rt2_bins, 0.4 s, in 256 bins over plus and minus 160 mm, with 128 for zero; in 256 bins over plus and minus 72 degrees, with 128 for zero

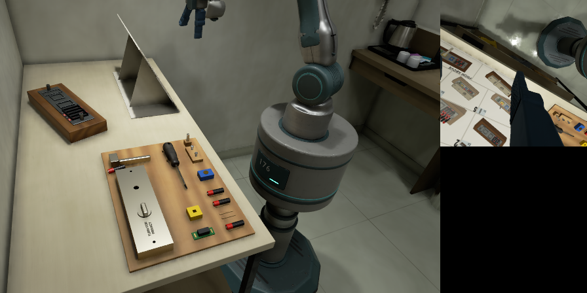R 122 -518 266, 0 0 -100, 0 100 0, 90. Base. Camera 881 483 658, -56 -58 -59, -77 63 11

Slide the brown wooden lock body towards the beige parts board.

0 169 132 149 128 126 123 152 128 128 128
